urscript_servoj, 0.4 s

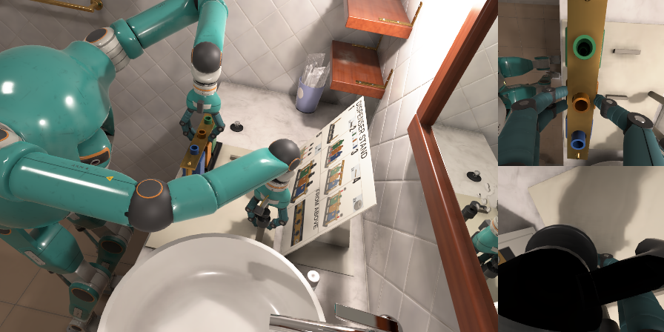R joints 110 33 -74 60 -87 91 66, 608 -51 42, -3 0 -100, -96 28 3, 17, tips 0 -17 146, 12 16 146, -12 18 147. L joints 133 69 -89 123 -66 81 80, 387 122 140, -2 -1 -100, 100 1 -2, 34, tips 0 26 145, 12 -25 147, -12 -25 146. Torso joints 412. Base. Camera 583 -647 773, -5 73 -68, 98 18 12
servoj([1.9251, 0.5843, -1.2975, 1.0411, -1.5264, 1.5897, 1.1551]) # right
rq_move(221) # right
set_thumb([0.000, -0.017, 0.146]) # right
set_index([0.012, 0.016, 0.146]) # right
set_middle([-0.012, 0.018, 0.147]) # right
servoj([2.3134, 1.1966, -1.5611, 2.1535, -1.1549, 1.4069, 1.3970]) # left
rq_move(186) # left
set_thumb([0.000, 0.026, 0.145]) # left
set_index([0.012, -0.025, 0.147]) # left
set_middle([-0.012, -0.025, 0.146]) # left
set_torso([0.412])
set_base([0.000, 0.000, 0.0000])

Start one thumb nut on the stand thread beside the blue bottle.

servoj([2.0181, 0.5986, -1.2603, 1.0408, -1.4902, 1.7033, 0.4762]) # right
rq_move(252) # right
set_thumb([0.000, -0.008, 0.143]) # right
set_index([0.012, 0.009, 0.144]) # right
set_middle([-0.012, 0.011, 0.145]) # right
servoj([2.3369, 1.2024, -1.5393, 2.1358, -1.1194, 1.4398, 1.3868]) # left
rq_move(171) # left
set_thumb([0.000, 0.030, 0.145]) # left
set_index([0.012, -0.028, 0.147]) # left
set_middle([-0.012, -0.028, 0.147]) # left
set_base([0.000, 0.000, 0.0001])
